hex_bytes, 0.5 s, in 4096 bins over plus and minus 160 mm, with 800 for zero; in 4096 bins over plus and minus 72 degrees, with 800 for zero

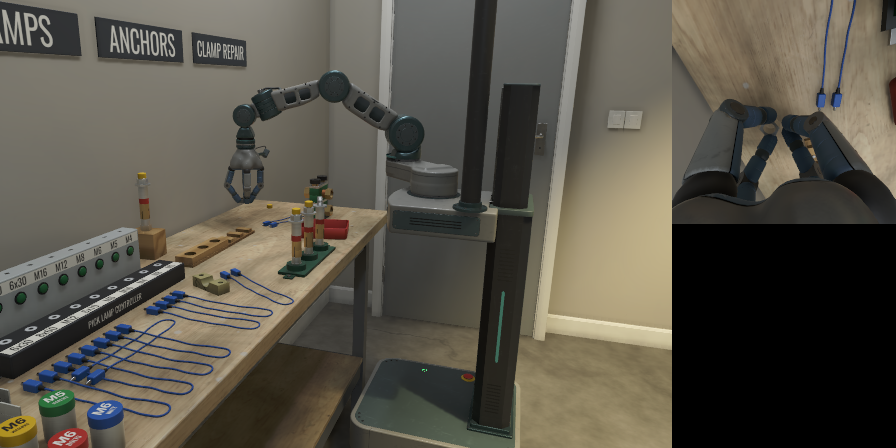R -283 366 1698, -1 100 0, 20 1 -98, 16, tips 0 -26 156, 9 0 158, 0 9 158, -27 0 156. Base. Camera 452, 0 26 97, 100 -1 0

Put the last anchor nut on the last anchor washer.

AA3D0966D801801A17FDA800800800800800800800800800800800800800800800
